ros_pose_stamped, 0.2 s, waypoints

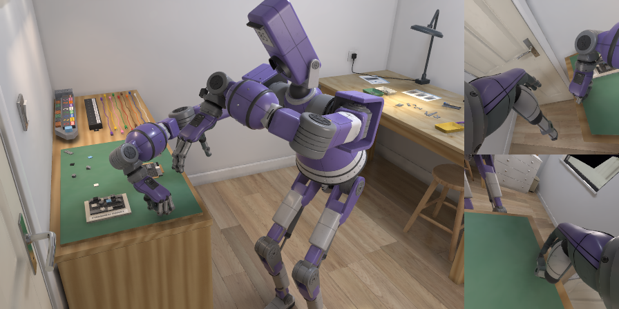R 588 -152 27, 0 0 -100, -39 92 0, 4, tips 18 32 107, 18 59 108, 6 44 68, -10 40 60. L 532 -39 250, 0 0 -100, -100 0 0, 96, tips 15 12 123, 21 -106 124, 4 -106 125, -13 -107 122. Base. Camera 1119 753 766, -61 -65 -46, -73 68 0
right_pose: {position: {x: 0.5876, y: -0.1517, z: 0.0269}, orientation: {x: -0.198, y: 0.980, z: -0.001, w: 0.001}}
right_gripper: {position: 0.0037}
right_thumb: {thumb_x: 0.0177, thumb_y: 0.0324, thumb_z: 0.1067}
right_index: {index_x: 0.0181, index_y: 0.0587, index_z: 0.1085}
right_middle: {middle_x: 0.0064, middle_y: 0.0436, middle_z: 0.0676}
right_ring: {ring_x: -0.0100, ring_y: 0.0401, ring_z: 0.0595}
left_pose: {position: {x: 0.5323, y: -0.0388, z: 0.2499}, orientation: {x: 0.707, y: -0.707, z: 0.000, w: 0.000}}
left_gripper: {position: 0.0960}
left_thumb: {thumb_x: 0.0151, thumb_y: 0.0120, thumb_z: 0.1231}
left_index: {index_x: 0.0211, index_y: -0.1057, index_z: 0.1242}
left_middle: {middle_x: 0.0040, middle_y: -0.1063, middle_z: 0.1253}
left_ring: {ring_x: -0.0125, ring_y: -0.1069, ring_z: 0.1216}
base: {forward: 0.0000, left: 0.0000, turn_left: 0.000}

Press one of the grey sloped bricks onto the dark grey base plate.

right_pose: {position: {x: 0.5876, y: -0.1517, z: 0.0404}, orientation: {x: -0.198, y: 0.980, z: -0.001, w: 0.002}}
right_gripper: {position: 0.0002}
right_thumb: {thumb_x: 0.0176, thumb_y: 0.0358, thumb_z: 0.1041}
right_index: {index_x: 0.0189, index_y: 0.0532, index_z: 0.1057}
right_middle: {middle_x: 0.0064, middle_y: 0.0436, middle_z: 0.0650}
right_ring: {ring_x: -0.0100, ring_y: 0.0406, ring_z: 0.0579}
left_pose: {position: {x: 0.5322, y: -0.0387, z: 0.2504}, orientation: {x: 0.707, y: -0.707, z: 0.000, w: 0.000}}
base: {forward: 0.0013, left: 0.0004, turn_left: 0.000}
